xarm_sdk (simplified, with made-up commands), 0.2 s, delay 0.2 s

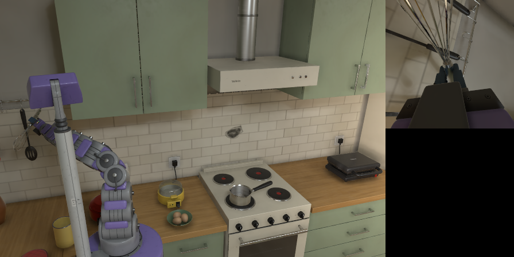R 754 414 578, 79 60 15, -45 38 81, 19. Base. Camera -1026 -19 1129, 90 -25 -35, -27 -96 -1
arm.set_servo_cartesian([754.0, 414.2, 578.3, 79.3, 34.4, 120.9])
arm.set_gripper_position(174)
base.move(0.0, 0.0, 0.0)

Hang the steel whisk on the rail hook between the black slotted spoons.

arm.set_servo_cartesian([767.5, 403.9, 558.8, 71.7, 49.2, 115.1])
arm.set_gripper_position(0)
base.move(0.0, 0.1, 0.0)
